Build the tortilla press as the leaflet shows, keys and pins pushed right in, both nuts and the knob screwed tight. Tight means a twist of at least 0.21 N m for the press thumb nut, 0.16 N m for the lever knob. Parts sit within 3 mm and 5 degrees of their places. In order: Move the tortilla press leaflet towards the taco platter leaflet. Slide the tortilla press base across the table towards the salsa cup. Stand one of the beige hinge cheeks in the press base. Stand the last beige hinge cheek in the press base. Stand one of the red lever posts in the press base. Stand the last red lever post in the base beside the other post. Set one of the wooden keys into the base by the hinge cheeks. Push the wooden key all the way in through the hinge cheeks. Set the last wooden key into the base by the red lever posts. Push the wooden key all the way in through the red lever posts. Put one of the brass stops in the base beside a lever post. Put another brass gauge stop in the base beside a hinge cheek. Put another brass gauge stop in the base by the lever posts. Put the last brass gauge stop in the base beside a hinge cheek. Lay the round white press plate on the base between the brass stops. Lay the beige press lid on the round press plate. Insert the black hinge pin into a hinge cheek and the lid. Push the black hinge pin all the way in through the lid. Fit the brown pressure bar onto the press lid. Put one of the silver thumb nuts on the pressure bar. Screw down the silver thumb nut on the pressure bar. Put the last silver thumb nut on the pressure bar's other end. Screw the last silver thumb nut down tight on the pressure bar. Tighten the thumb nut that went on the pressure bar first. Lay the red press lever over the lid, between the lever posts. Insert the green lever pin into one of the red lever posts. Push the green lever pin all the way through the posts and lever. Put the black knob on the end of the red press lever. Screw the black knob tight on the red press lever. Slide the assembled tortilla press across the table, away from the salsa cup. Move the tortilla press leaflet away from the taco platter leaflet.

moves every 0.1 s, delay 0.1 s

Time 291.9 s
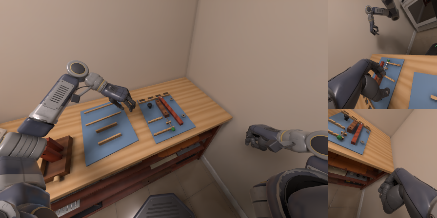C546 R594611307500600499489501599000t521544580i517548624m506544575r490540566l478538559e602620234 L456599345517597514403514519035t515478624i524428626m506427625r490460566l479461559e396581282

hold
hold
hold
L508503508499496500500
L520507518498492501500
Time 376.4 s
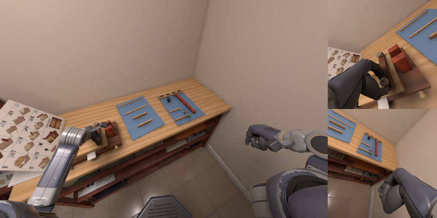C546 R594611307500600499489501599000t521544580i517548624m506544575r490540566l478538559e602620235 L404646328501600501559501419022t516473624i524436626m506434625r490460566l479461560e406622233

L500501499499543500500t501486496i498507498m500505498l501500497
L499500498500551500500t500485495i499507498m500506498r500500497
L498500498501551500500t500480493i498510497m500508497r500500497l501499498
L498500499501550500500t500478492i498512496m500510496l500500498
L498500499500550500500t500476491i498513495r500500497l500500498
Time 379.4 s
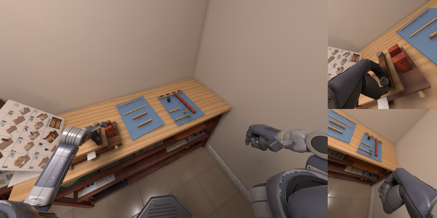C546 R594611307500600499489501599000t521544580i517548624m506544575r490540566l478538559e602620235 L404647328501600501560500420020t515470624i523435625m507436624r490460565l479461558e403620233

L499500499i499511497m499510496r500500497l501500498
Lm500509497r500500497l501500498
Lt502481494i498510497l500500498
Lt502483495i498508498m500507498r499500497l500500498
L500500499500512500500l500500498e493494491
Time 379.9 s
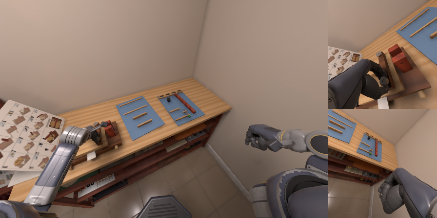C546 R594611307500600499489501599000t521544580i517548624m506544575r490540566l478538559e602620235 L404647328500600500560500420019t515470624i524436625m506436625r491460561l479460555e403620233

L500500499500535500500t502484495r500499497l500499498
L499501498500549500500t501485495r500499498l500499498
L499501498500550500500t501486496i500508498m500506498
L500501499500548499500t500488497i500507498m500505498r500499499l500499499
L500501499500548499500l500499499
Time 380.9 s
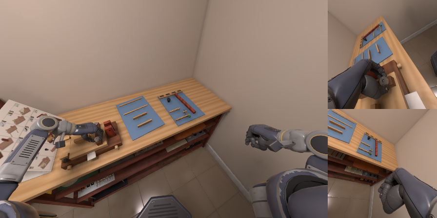C546 R594611307500600499489501599000t521544580i517548624m506544575r490540566l478538559e602620234 L403647328500600500410500457019t516470624i524435625m506436625r490458556l478458551e385597244

L500500499501535500500t500496499i500502499m500502499
L501500499500515500500t500501500i500499500m500499500r500501500
L500500498500503500500t500502500i500498500m500498500r500501500
L500500498500496500500t500503500i500497500m500497500
L500500499499477500500t500503500i500496500m500496500e498507478
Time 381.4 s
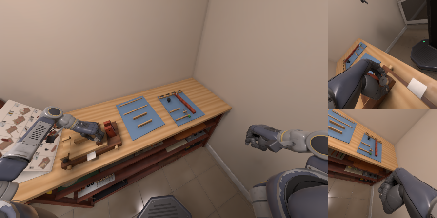C546 R594611307500600499489501599000t521544580i517548624m506544575r490540566l478538559e602620234 L403647328501600501401501486024t516473624i524433625m506434625r490458556l478458551e385594252

L500500499499457500500i500498500
L501499498500447500500t500502500i500499500r500501502l500501501e503518450
L501499498501446500500r500501506l501502505
L502499498500448500500t499501500l500501504e516525464
L502499500500451500500l500501503
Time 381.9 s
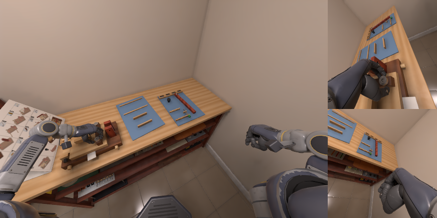C546 R594611307500600499489501599000t521544580i517548624m506544575r490540566l478538559e602620235 L404647328500600500451500413030t516476624i524430625m506431625r490460561l478460555e389604230

L501499501500452500500r500500502l500500502
L501499500500452500500r500500502
L501499499500451500500r500500502l501500502
L500499499500449500500r500500502
L500499499500455500500t500496500i500504500m500504500r500500502l501501503
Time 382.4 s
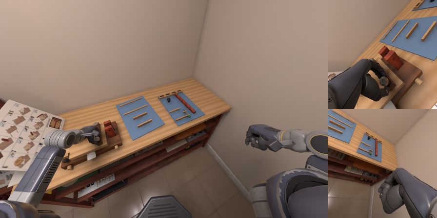C546 R594611307500600499489501599000t521544580i517548624m506544575r490540566l478538559e602620235 L404647328501600501540500408030t515476624i524430625m506431625r490460564l479460558e401617229

L500500499500476501500r500500502
Lt500496500i500504500m500504500
L500501498499499500500i499500500m501500500
L500501498499507500500t501485496i499506498m500505498r500500498l500499498
L500501499499529500500t503472490i498513496m500512495r500500497l500500497
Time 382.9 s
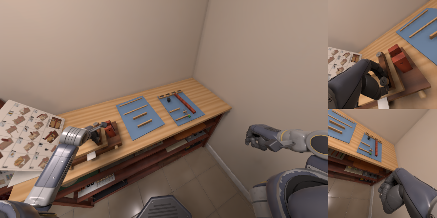C546 R594611307500600499489501599000t521544580i517548624m506544575r490540566l478538559e602620234 L404647328501600501556500417021t515471624i523434625m506434625r490460566l479461559e403620232

L500500499500546500500t504466485i498517494m499517493
L499500498500550500500t503469486m499516493r500500497l501500497
L499500499500549500500t502469487m499517493r500500497
L499500499501548499500t501472489i498515496m500515494l501499498
L499500499501548499500t500476490i498513496m500513495r500500497l500500498
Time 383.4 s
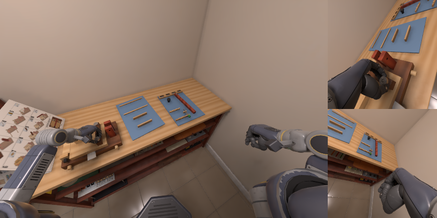C546 R594611307500600499489501599000t521544580i517548624m506544575r490540566l478538559e602620235 L404647328500600500471500404017t517469624i524436625m505436624r490460561l479461555e391607228

L499500499501550500500t499479492i498510497m500511496l500500498
L500500500501553500500t498483494i498508497m500509497r500499497l500500498
L500499500500555500500t498487496i499506498m501507498r500499497l500499498e491478548
L500499500500555500500t498489497m501506498
L500499500500540499500t499495499i500503500m500503499r500501500l501500500
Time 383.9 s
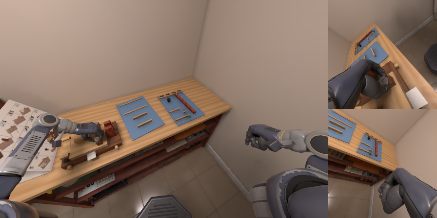C546 R594612307500600499489501599000t521544580i517548624m506544575r490540566l478538559e602620235 L403647328500600501404500472019t516470624i524436625m506435625r490459557l479460552e386596249

L500499499500519499500t501500500i499500500m499500500r500501502l500501501
L500500498500505500500t500501500i500498500m499499500
L500500498500499500500t500502500i500497500m499497500
L500500499499482500500t500503500i500496500m500496500e498504483
L500500499499460500500i500498500
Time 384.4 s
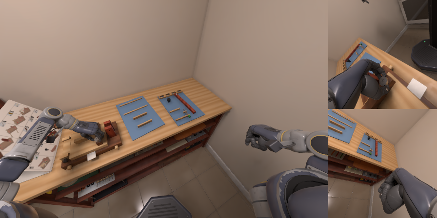C546 R594611307500600499489501599000t521544580i517548624m506544575r490540566l478538559e602620234 L403647328501600501401501483024t517472624i524433625m505433625r490460559l478461553e386595253

L501500498500448500500t499503500m500499500r500500502l501500502e502519451
L501499498500446500500m501500500
L501499498500448500500t498502500i500499500l500499504
L502499499500452500500r500500502l500500503
L502499500500454500500l500500504
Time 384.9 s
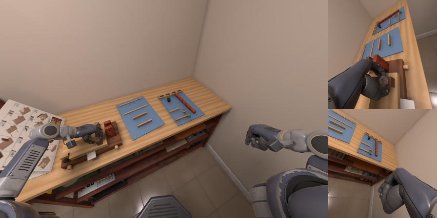C546 R594611307500600499489501599000t521544580i517548624m506544575r490540566l478538559e602620235 L403647328500600500464500407030t515476624i524430625m506431625r490460561l479460557e390605228

L501499500500454500500r500500502
L501499499500454500500r500500502
L500499499500451500500r500500502
L500500499500450500500t500497500i500503500m500503500r500500503
L500500499500467500500t500496500i500504500m500505500
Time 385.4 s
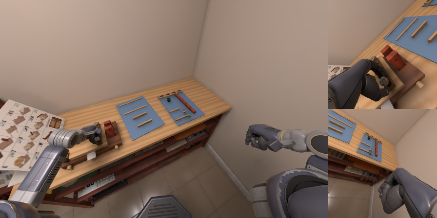C546 R594611307500600499489501599000t521544580i517548624m506544575r490540566l478538559e602620235 L404647328501600501550500413029t515475624i524431625m506431625r491460565l479461559e400617231

Lt500496500i500504500
L499500498499498501500t500499500i500501500m500501500
L499501498499498501500t501489497i499505499m500505498r499500499l500500499
Lt502479493i499509497m499509496r500500497l500500497
L500500499t501483495i499508498m499508497r500500497l501500497
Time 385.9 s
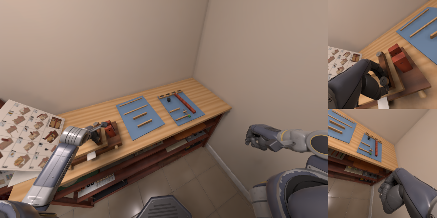C546 R594611307500600499489501599000t521544580i517548624m506544575r490540566l478538559e602620235 L404647328500600501560500420020t515471624i524435625m506436624r490460565l479460558e402619233

Lt502481494i499509497m500508497r500500497e497497500
Lt503478492i498511496m500509496r500500497l501499498
Lr500500497l500500498
L500499499500502500500t503477492i498512497m499510496r500500497l500500498
L500499499500521500500r500500497l500500498
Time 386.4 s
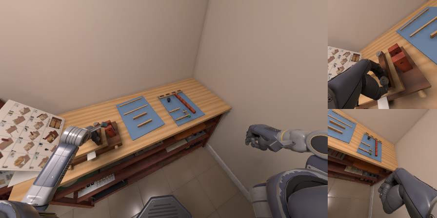C546 R594611307500600499489501599000t521544580i517548624m506544575r490540566l478538559e602620235 L404647328500600500559500419018t515470623i523435625m506437624r490460560l479460554e401618233

L500500499500542500500
L500500499500549499500t502478493r500499498l500499498e474470481
L500500499500548499500
L500500499501546500500t501480493i499512496m501509497r500499498
L500500499501546500500t501483494i499511496m501508497r499499499l500499499
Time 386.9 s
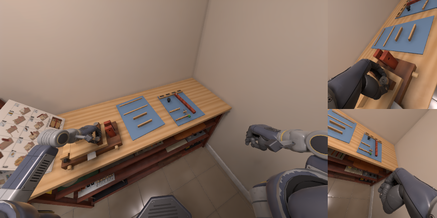C546 R594611307500600499489501599000t521544580i517548624m506544575r490540566l478538559e602620235 L404647328500600500479500402018t516469624i524435625m506437624r491459557l479459552e390604227

L500500499500547500500t500484495i499510497m500507498
L500500499500550499500t500486496i498509498m500507498r499499499
L500500499501554499500m500506498r500498499
L500500499501555500500t501486496i499508498e495481550
L500499499501550500500t500491497i499506498m500504498r500499500
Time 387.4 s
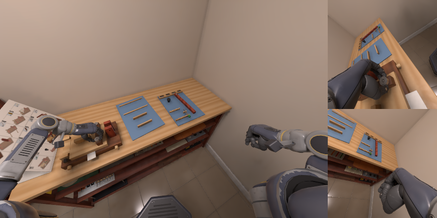C546 R594611307500600499489501599000t521544580i517548624m506544575r490540566l478538559e602620234 L403647328501600501408501461019t515470624i523435625m506436625r490457556l478458551e385595245

L500499499500531500500t500497499i500502499m500501499r500501500
L500500498500512500500t500501500i500499500m500499500
L500500498500502501500t500502500i500498500m500498500
L500500498500493501500t500503500i500497500m500497500
L500500498500473500500t500503500i500496500m500497500e498509473
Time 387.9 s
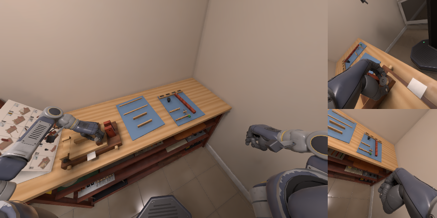C546 R594611307500600499489501599000t521544580i517548624m506544575r490540566l478538559e602620234 L403647328500600500401500484024t515473624i524433625m506434625r490458556l478458551e385593252

L500500499500454500500i500498500m500497500
L501499498500446500500t500502500i500499500r500501502l500501502e503517450
L501499498500446500500
L501499499500449500500l501502503e514522465
L502499500500451500500r500499504l501502503
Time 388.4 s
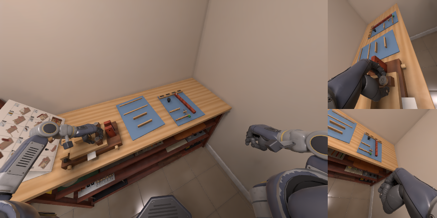C546 R594611307500600499489501599000t521544580i517548624m506544575r490540566l478538559e602620235 L403648328500600499454499411030t515475624i524430625m506431625r490459558l478460553e388603230

L502499500501452500500r500500504l501502503
L501499500501452500500l501501503e521525495
L500499500500451500500r500500502l500500502
L500499499500448500500r500500502l500500502
L500499499500458500500t500497500i500505500m500504500r500500504l500499503
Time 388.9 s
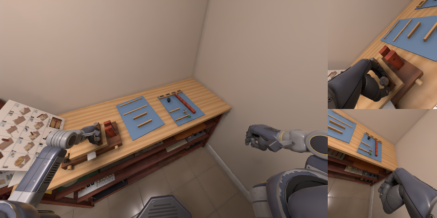C546 R594612307500600499489501599000t521544580i517548624m506544575r490540566l478538559e602620235 L404647328501600500534500406030t515475624i524430625m506431625r490459563l479461557e397614227

hold
L500501499499496501500t500497500i500505500m500504500l500500501
L499501498499498501500t500497500m500503500
L500501498499511500500t500496499i500503499m500502499e493494494
L500501498499534500500t501482495i499510497m500508497r500500498l500499498
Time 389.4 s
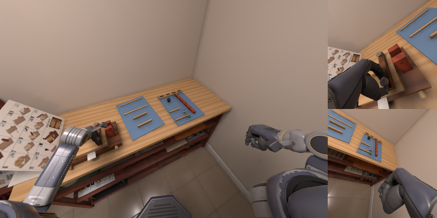C546 R594612307500600499489501599000t521544580i517548624m506544575r490540566l478538559e602620234 L404647328500600500554500416022t515472624i524435625m506435625r490459566l478461559e401618231

L500500498500548500500t503469488i498516494m499515493r500500497l501500497
L500500498500550499500t503467486i497517494m499516493l501499497
L499500498500549499500t502469487i497517494m499517493r500500497l501499497
L499500499501548500500t502472489m500516494r500500497
L499500499501548500500t501477491i497515495m500513495l500500498
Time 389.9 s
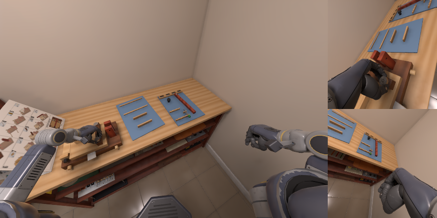C546 R594612307500600499489501599000t521544580i517548624m506544575r490540566l478538559e602620235 L404647328500600499476499403017t516469623i524437625m505436624r490459562l479460556e391606226

L499499499501551499500t500480493i497512496m500511496r500500497l500500498
L499499499501554499500t500485495i498509497m500509497l500500498
L499499500501555500500t499488497i499508498m501507498r500499497l500499498e493480550
L500499500500553500500t499491497i499506498m501506498r500500498
L500499500500536500500t500496499i499502499m500502499r499500500l501500500
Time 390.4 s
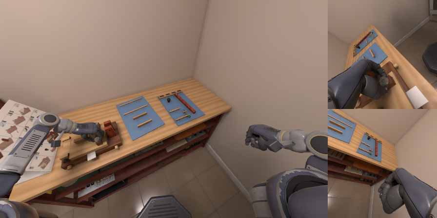C546 R594612307500600499489501599000t521544580i517548624m506544575r490540566l478538559e602620234 L403647328500600500403500475019t516470624i524436625m506435625r490459558l479459552e385595249

L500499499500515499500t500500499i499500500m499500500r500501502l500501501
Lt500501500i500498500m499498500r500500502
L500500499500497500500t499502500i500497500m500497500
L500500499500478501500t499503500i500496500m500496500e497506479
L500500499499457500500
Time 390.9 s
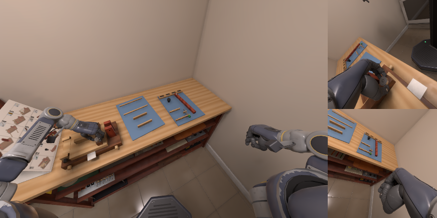C546 R594611307500600499489501599000t521544580i517548624m506544575r490540566l478538559e602620234 L403647328500600500403500474026t516473624i524432625m505432625r490459560l478460553e385594249

L501499498500447499500t500502500m500499500e503518450
L501499498500446500500t500502500r500500501l500500502
L501499498500448500500r500500502l501501504e513521463
L502500499500451500500t499501501m501500500r500501503e518526473
L502500500500452500500r500501503l500500503
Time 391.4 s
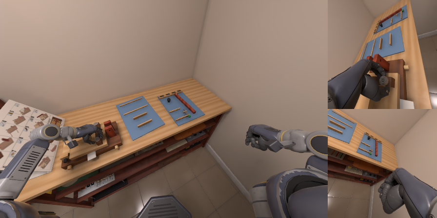C546 R594611307500600499489501599000t521544580i517548624m506544575r490540566l478538559e602620235 L404647328500600500468500405030t516476624i524431625m506431625r490460562l479461557e390606228

L501499500500452500500m501499500r500500502l500500502
L500499499500451500500r500500502
L500500499500448500500l500500501
L500499499500455500500t500494500i500505500m500505500r500500502l500500501
L500499499500476501500
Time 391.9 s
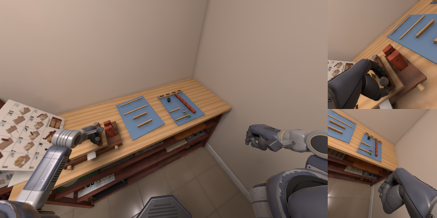C546 R594611307500600499489501599000t521544580i517548624m506544575r490540566l478538559e602620235 L404647328501600501554500416028t515475625i524431625m507431625r490460565l479461559e402619231

Li500505500m500505500
L499501498499499500500t501494498i500502499m500501499
L499501499499499500500t501485495i499505498m500504497r500500497l500500498
Lt502481493i499508497m499507496l501500497
Lt502478492i498510497m499509496r500500497
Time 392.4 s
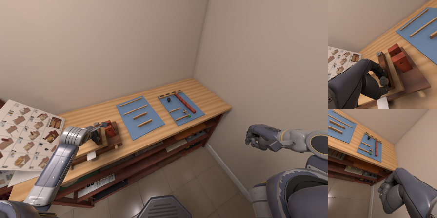C546 R594611307500600499489501599000t521544580i517548624m506544575r490540566l478538559e602620235 L404647328500600501560500420020t515471624i524435625m506435624r490460564l479461558e403620233

Lt503470488i498514495m499512495r500500497l501499497
Lt504469487i498515495m500513495r500500497
L499500499500508500500i498516495m500513495r500500497l500500498
L499500499500530500500t504471488i498515495r500500497l500500498
L500500499500547500500t503473490i498514496m499511496l500500498e475474478
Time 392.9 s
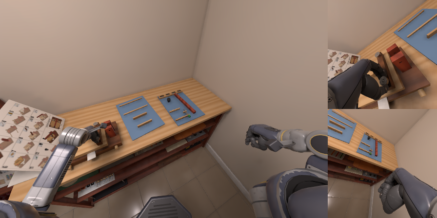C546 R594611307500600499489501599000t521544580i517548624m506544575r490540566l478538559e602620235 L404647328500600500542500409018t515469624i524436625m506437624r491460559l479460554e400617229

L500500498500550500500t503476492i498512496m499509497r499499498l500499498
L499500498500549500500t503479493i498511497m500508497l500499498
L499500499500548499500t502483495i498509498m500507498r500499499
L500500499500548499500t501487496i498508498m500505498r500499499l500499499
L500500499501550499500t500488497m500504499
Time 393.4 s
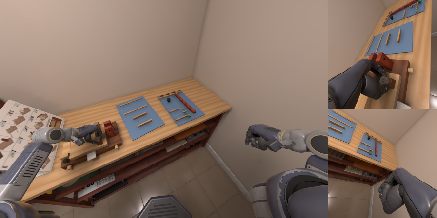C546 R594611307500600499489501599000t521544580i517548624m506544575r490540566l478538559e602620235 L403647328500600499462499407019t516469624i524435625m506436624r490459557l478459551e389604227

L500500499501553499500t499489497r500499499
L500500499501555500500t500487496r500499499
L500500499500555500500t500488496e497478552
L501500499500539500500t500495499i500504499m500502499
L501500499500518500500t501500500i500499500m500499500r500501500
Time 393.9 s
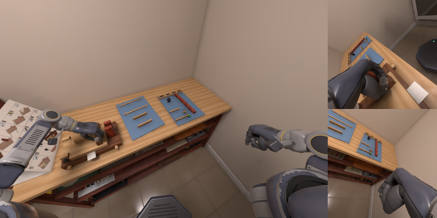C546 R594612307500600499489501599000t521544580i517548624m506544575r490540566l478538559e602620234 L403647328501600500401501484020t515470624i523435625m506436625r490458556l478458551e385594252

Lt500501500i500498500m500498500
L500500498500498500500t500502500i500497500m500497500
L500500498500481500500t500503500i500496500m500496500
L500500499500460500500i500498500e499514461
L500500498500449500500t500503500i500499500m500499500r500500502l500501501
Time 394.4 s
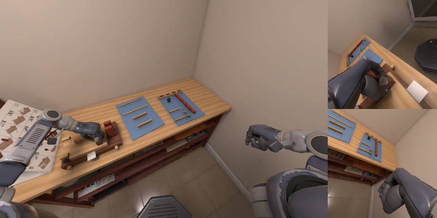C546 R594612307500600499489501599000t521544580i517548624m506544575r490540566l478538559e602620234 L403648328500600500409500459028t516474624i523430625m506431625r490459556l478458551e385597244

L501499498500446500500r500501506l500501504
L502499499500447500500m500500501l500501503
L500499499500450500500e517523472
L499500500500452500500m500504499r500500502l500500502
L497500500500452500500
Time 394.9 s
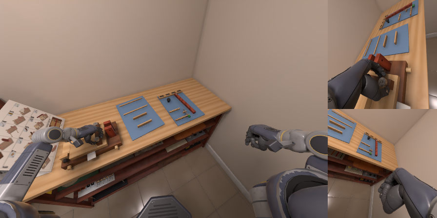C546 R594612307500600499489501599000t521544580i517548624m506544575r490540566l478538559e601620235 L404648328501600500481500402033t515476624i523430625m508425627r490460562l478460555e392608227

L495500499500451501500m498508497
L492500498499447502500m498509497
L489499497499449502500t500496500i500505500m497511498r500500503l501501504
L486500495499468502500m496510498
Lt500496500i500505500
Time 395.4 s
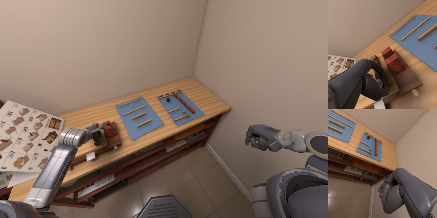C546 R593612307500600499489501599000t521544580i517548624m506544575r490540566l478538559e600620233 L406647329503600502556500417027t515473624i523434625m511427627r490460565l479461559e402621231

L484501492t499500500i500501500m495506498
L485500492498500503500t500490498i500505499m495510497r500500499l500500499
L485501493498520503500t502477492i499511496m495517494r500500497l500500497
L486502494498541503500t504468486i498516494m494522491e475476480
L487501494499548502500t503478490i498511496m495519492r500500497l501500497e469468484
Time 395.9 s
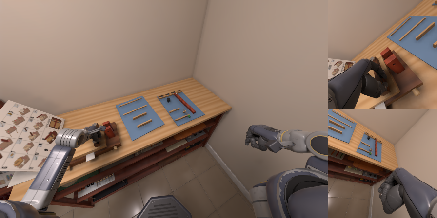C546 R593612307500600499489501599000t521544580i517548624m506544575r490540566l478538559e600620234 L406647329502600501536501407004t517457620i523443623m510432626r491460564l479461558e401619229

L488501494499547502500t497517506i501492503m498504499r500500502l500500502
L489501495500546502500m498503499l500500502
L490500496500546502500t495525508
L491501496500549501500t491527508m500498501l500500501
L490502497501553501500t488531508
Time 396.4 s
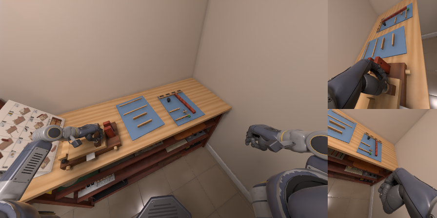C546 R594612307500600499489501599000t521544580i517548624m506544575r490540566l478538559e601620234 L405647328501600500441500419000t524452619i524437625m506437625r491460565l479461559e387603232

L489502498501555501500t485534507
L489502499501555500500t483535505e494477553
L491502502501543499500t481538501i500494500m500494500e498480545
L498500502500524499500t497508499m500495499
L501499500t505491499i500495500m499495499
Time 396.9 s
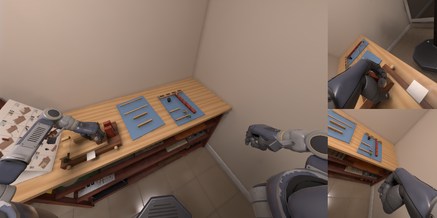C546 R594611307500600499489501599000t521544580i517548624m506544575r490540566l478538559e603620234 L404648328501600500401501487045t507493625i524433625m507431625r491460565l479461559e386594253

L502499498500500501500t507485500i500496500m500498500
L502499497500486501500t505489500i500499500
L500499498500464500500m500501500
L499500499500450500500m500501500e502518452
L500499499500446500500t501499500
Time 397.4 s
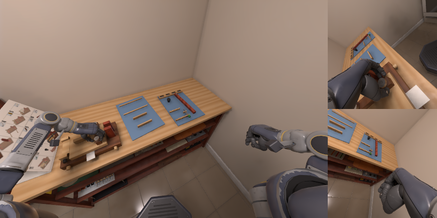C546 R594611307500600499489501599000t521544580i517548624m506544575r490540566l478538559e602620234 L403648328500600500416500445032t514477625i524430625m506430625r491460565l479461559e386599240

L502499498500447499500e513523460
L502499499500450499500e519527469
L501499500500452500500
L499500500500452501500m499504499
L496500499500451501500m498506499
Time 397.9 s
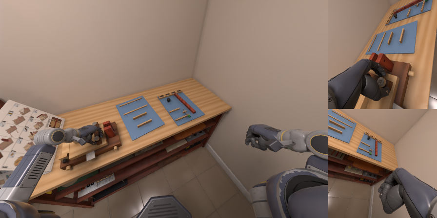C546 R594612307500600499489501599000t521544580i517548624m506544575r490540566l478538559e601620235 L405647328501600500495500400034t515477625i524430625m508426626r491460565l479461559e395611226

L495500498500449500500m498507498
L492500498499448501500t500496500i500503500m498508498
L489500497499464502500t500494500i500505500m497509499
Li500505500
Li500504500m496509499
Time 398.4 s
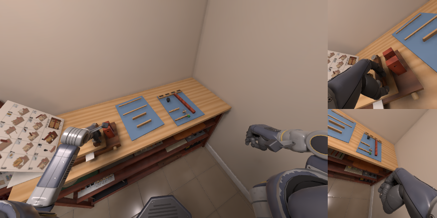C546 R593612307500600499489501599000t521544580i517548624m506544575r490540566l478538559e600620233 L406647329502600503557501418026t515472625i524434625m510429627r491460565l479461559e403621231

L486501491498496502500t500492498i499504499m496508497
Lt501482495i499508498m496513495r500500498l500500498
L486502493t500501500i500499500m497506498r500500501l500500501
Li501497501m496506498l500500501
Li501496501m496506498
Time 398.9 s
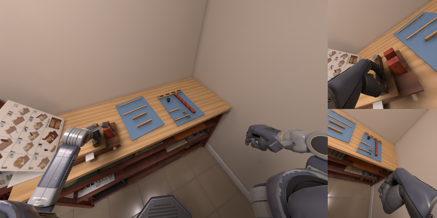C546 R594612307500600499489501599000t521544580i517548624m506544575r490540566l478538559e601620234 L406647329502600503558501418016t515466623i523437625m510433626r491460566l478461560e404622232

L487501493m495507498
L487496493
L487490493m495508497
L487487493m495509496
L488488494t500503500i500496500m495505496
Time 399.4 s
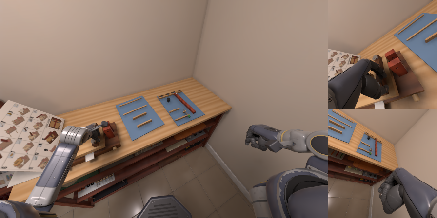C546 R594612307500600499489501599000t521544580i517548624m506544575r490540566l478538559e601620234 L406643329502600503558501418020t515470624i524437625m508434626r491460566l478461560e403621233

L489493494t500508500i500492500m495499497
Lm496496498
Lm501492501
Lm503494502
hold
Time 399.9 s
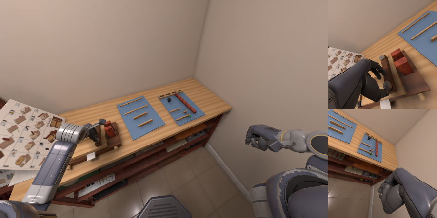C546 R594611307500600499489501599000t521544580i517548624m506544575r490540566l478538559e602620235 L404641328500600501560501420033t515478624i524429625m505430624r491460566l478461560e403620235

hold
hold
hold
hold
hold
